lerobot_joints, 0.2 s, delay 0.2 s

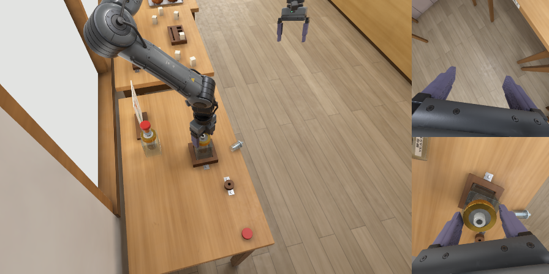R joints 28 79 -74 102 -46 -19 124, 276 -465 135, 0 0 -100, 34 94 0, 72. L joints 69 41 -90 109 -53 -21 -130, 468 69 297, 24 -39 -89, -96 6 -28, 94. Torso joints 651. Base. Camera 485 -956 944, -21 51 -83, 92 39 1
{"right_j1.pos": 27.6, "right_j2.pos": 78.7, "right_j3.pos": -74.1, "right_j4.pos": 102.5, "right_j5.pos": -46.2, "right_j6.pos": -18.9, "right_j7.pos": 124.2, "right_grip.pos": 77, "left_j1.pos": 69.5, "left_j2.pos": 40.8, "left_j3.pos": -90.3, "left_j4.pos": 109.0, "left_j5.pos": -53.2, "left_j6.pos": -20.7, "left_j7.pos": -129.7, "left_grip.pos": 100, "t1.pos": 651.0, "forward.pos": 0.0, "left.pos": 0.0, "turn_left.pos": 0.0}

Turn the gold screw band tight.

{"right_j1.pos": 29.2, "right_j2.pos": 78.8, "right_j3.pos": -76.0, "right_j4.pos": 102.5, "right_j5.pos": -45.9, "right_j6.pos": -18.6, "right_j7.pos": 72.9, "right_grip.pos": 77, "left_j1.pos": 69.4, "left_j2.pos": 40.8, "left_j3.pos": -90.3, "left_j4.pos": 108.9, "left_j5.pos": -53.2, "left_j6.pos": -20.7, "left_j7.pos": -129.7, "left_grip.pos": 100, "t1.pos": 651.0, "forward.pos": 0.1, "left.pos": -0.1, "turn_left.pos": 0.0}
